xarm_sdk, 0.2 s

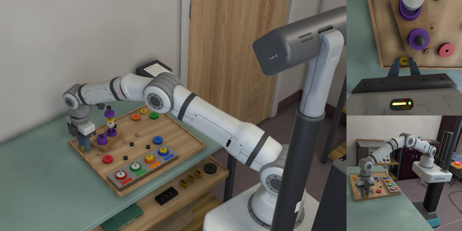R 718 311 29, 0 0 -100, -99 -17 0, 26. Base. Camera -476 750 1161, 64 -45 -63, -57 -82 0
arm.set_servo_cartesian([718.3, 310.9, 28.7, -179.7, -0.1, -80.2])
arm.set_gripper_position(202)
base.move(0.0, 0.0, 0.0)

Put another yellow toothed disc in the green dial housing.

arm.set_servo_cartesian([708.0, 305.6, 55.2, -179.7, -0.1, -76.6])
arm.set_gripper_position(155)
